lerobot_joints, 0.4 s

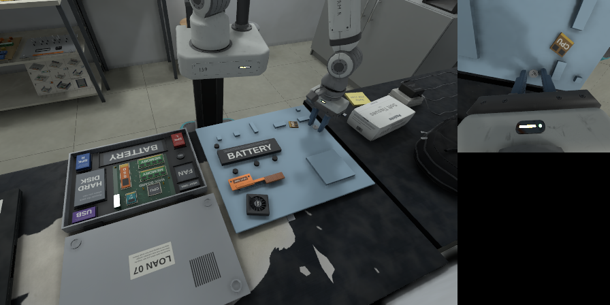R joints -40 43 113 0 24 101, 436 311 26, 0 0 -100, -88 -48 0, 30. Torso joints 486. Base. Camera 942 -93 536, -64 13 -76, 17 99 3
{"j1.pos": -39.7, "j2.pos": 43.3, "j3.pos": 112.5, "j4.pos": -0.3, "j5.pos": 24.3, "j6.pos": 101.1, "grip.pos": 27, "t1.pos": 486.1, "forward.pos": 0.0, "left.pos": 0.0, "turn_left.pos": 0.0}

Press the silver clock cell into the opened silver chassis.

{"j1.pos": -39.6, "j2.pos": 43.2, "j3.pos": 112.5, "j4.pos": -0.3, "j5.pos": 24.4, "j6.pos": 101.0, "grip.pos": 14, "t1.pos": 486.1, "forward.pos": 0.0, "left.pos": 0.0, "turn_left.pos": 0.0}
